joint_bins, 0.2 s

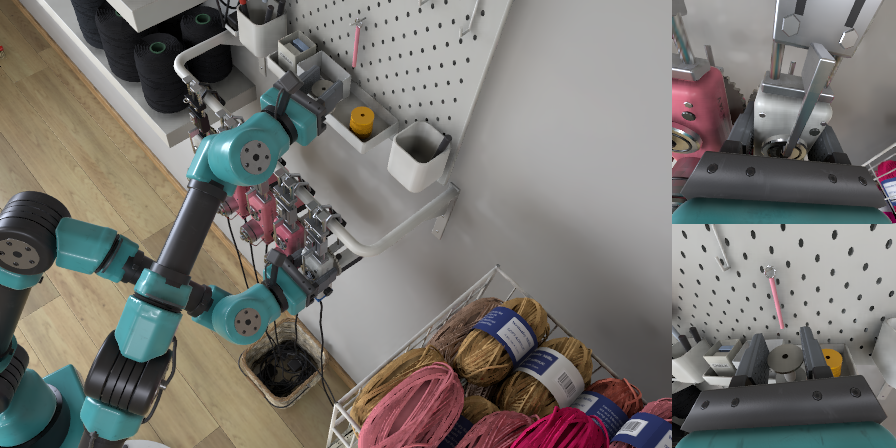R joints -40 46 34 -61 25 40, 767 93 1601, 95 30 6, 30 -95 1, 38. L joints -32 31 106 -130 60 129, 686 -41 1279, 99 15 -5, 15 -99 0, 56. Camera 363 -499 2321, 33 42 -85, 84 -54 6

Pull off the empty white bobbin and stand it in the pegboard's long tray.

132 133 124 129 118 127 2 128 128 128 128 128 128 125
